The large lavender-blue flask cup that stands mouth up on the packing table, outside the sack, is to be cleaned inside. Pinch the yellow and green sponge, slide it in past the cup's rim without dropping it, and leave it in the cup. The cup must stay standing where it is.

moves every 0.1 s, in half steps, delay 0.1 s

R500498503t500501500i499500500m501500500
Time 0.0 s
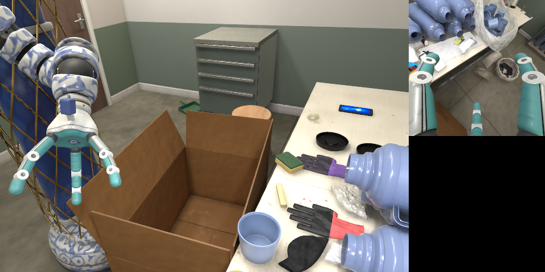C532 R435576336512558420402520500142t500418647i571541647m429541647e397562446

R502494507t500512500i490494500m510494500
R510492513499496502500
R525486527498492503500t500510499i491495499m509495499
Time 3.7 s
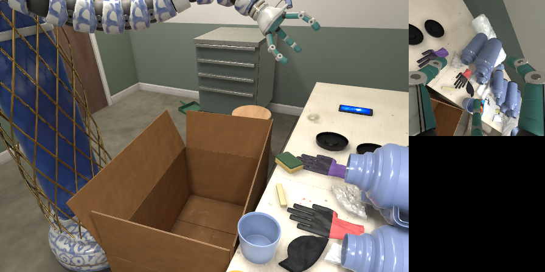C532 R568549455568558456475462411121t500432646i559534647m441534647e454520485

R541494539499486504500
R523498523
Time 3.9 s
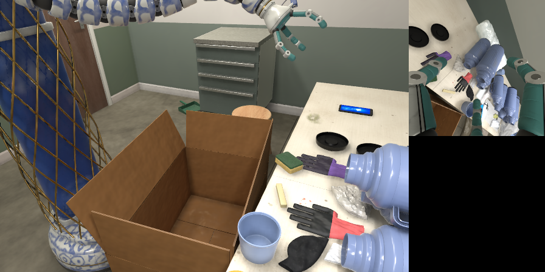C532 R574548461569559459481460410121t500432646i559534647m441534647e458515485

hold
hold
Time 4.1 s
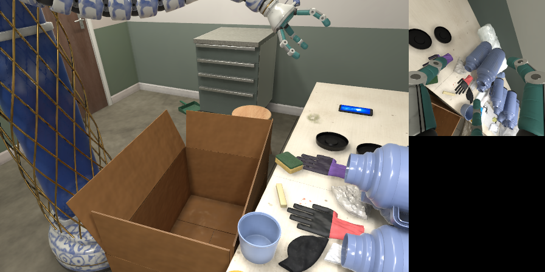C532 R577548463570560461484460410121t500432646i559534647m441534647e461512485

hold
hold
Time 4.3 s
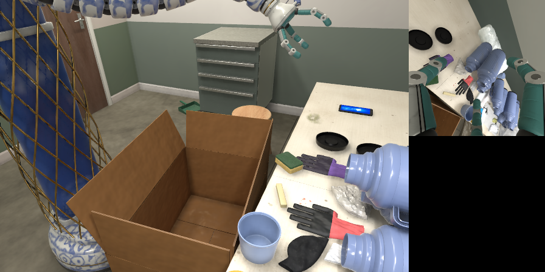C532 R577548464570560461485460410121t500432646i559534647m441534647e461512485

R497498500
hold
R496496502
hold
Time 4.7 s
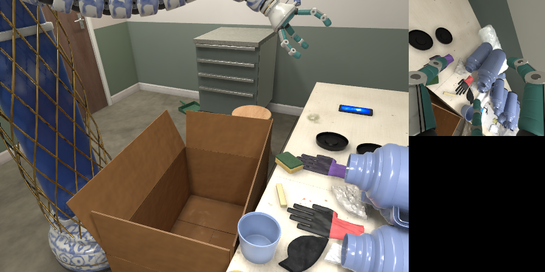C532 R577548464570560462485460410121t500432646i559534647m441534647e461512485

R496496502
hold
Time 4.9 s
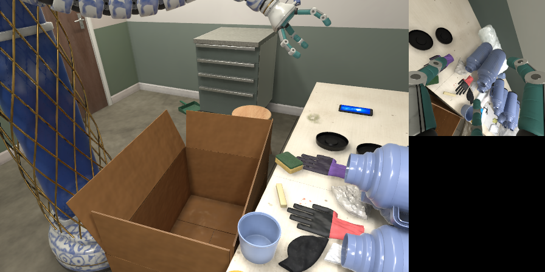C532 R577548464570560462485460410121t500432646i559534647m441534647e461512485

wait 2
R497502500
R497508500e501508498
R497516500e501516498
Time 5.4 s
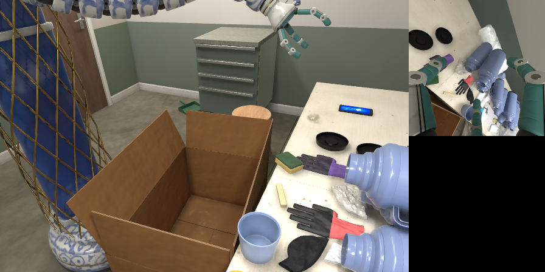C532 R577548464570560462485460410121t500432646i559534647m441534647e461512485

R499524502e502526497
R499532502e502534497
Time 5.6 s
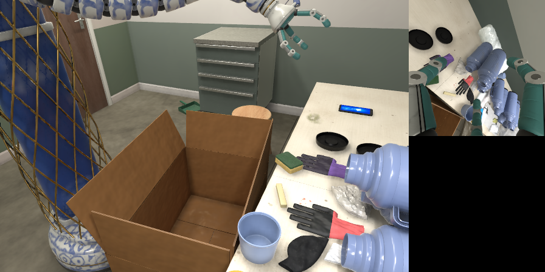C532 R576550463570560462485460410121t500432646i559534647m441534647e461513485

R499540502e501542498
R497548500e501548498
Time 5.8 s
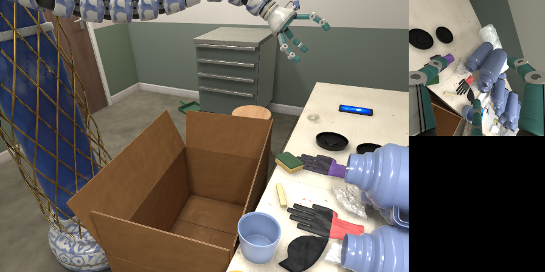C532 R577552464570560462485460410121t500432646i559534647m441534647e461516484

R497556500e501554498
R497564500e501560498
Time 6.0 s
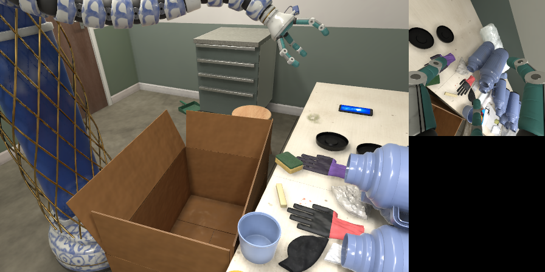C532 R576558464570560462485460410121t500432646i559534647m441534647e461522485

R499566502e501562498
R499564502e501560498
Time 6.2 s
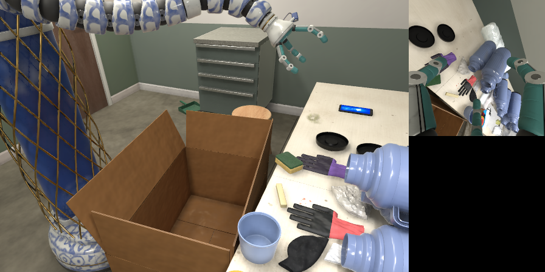C532 R576563463570560462485460410121t500432646i559534647m441534647e461528484

R498560503e501558498
R498558503e501558498
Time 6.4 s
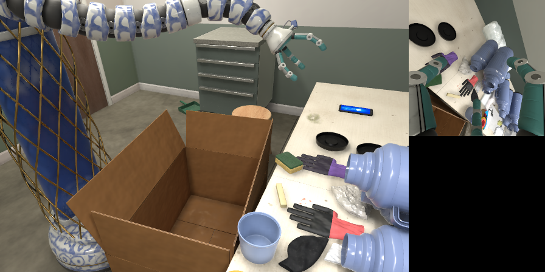C532 R577568463570560462485460410121t500432646i559534647m441534647e461530484

R499556502e501558498
R499556502e503558500
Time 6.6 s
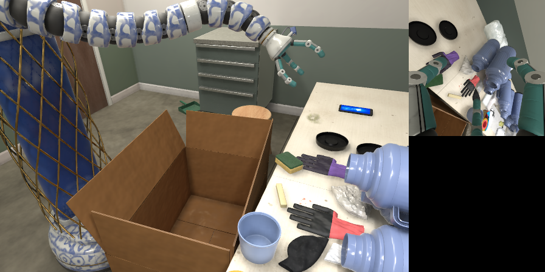C532 R576573464570560462485460410121t500432646i559534647m441534647e461535485

R499554502e501556498
R499558502e501558498
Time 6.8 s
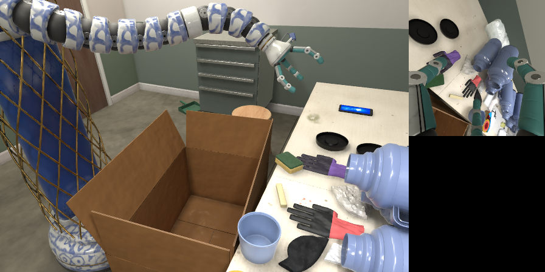C532 R577578464570560462485460410121t500432646i559534647m441534647e461540485

R497556500e501556498
R497554500e501554498
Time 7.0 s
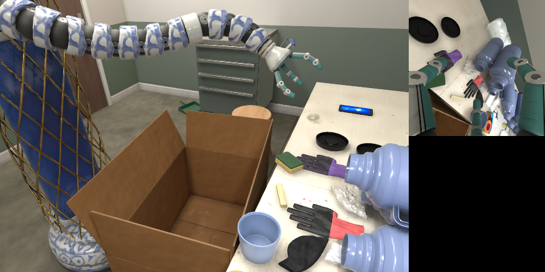C532 R577584464570560462485460410121t500432646i559534647m441534647e461548485

R499548502e501552498
R499552502e503554500
